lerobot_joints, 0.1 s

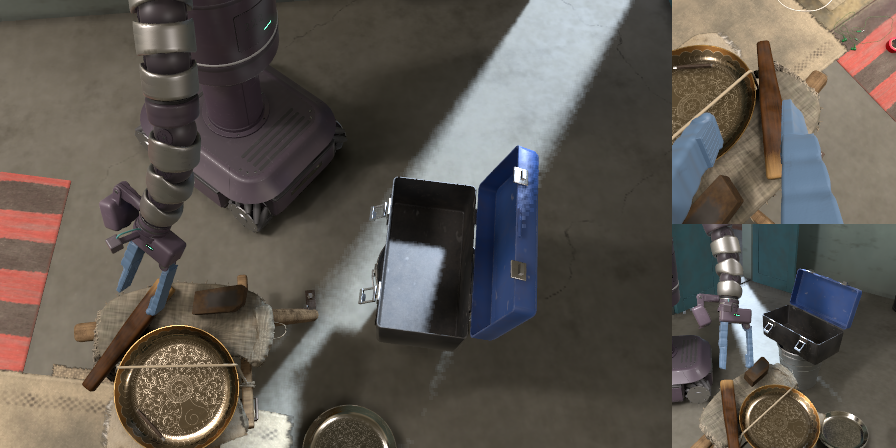R joints 72 25 -17 18 -55 9 -83, 328 -626 540, -12 -54 -83, -99 -3 17, 66. Torso joints 21. Camera 1014 -798 1938, -28 36 -89, 77 63 1
{"j1.pos": 72.1, "j2.pos": 25.3, "j3.pos": -17.1, "j4.pos": 17.6, "j5.pos": -55.4, "j6.pos": 9.1, "j7.pos": -83.0, "grip.pos": 57, "t1.pos": 21.3}

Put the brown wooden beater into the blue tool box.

{"j1.pos": 72.7, "j2.pos": 25.5, "j3.pos": -17.3, "j4.pos": 17.5, "j5.pos": -55.9, "j6.pos": 9.0, "j7.pos": -82.5, "grip.pos": 57, "t1.pos": 21.3}
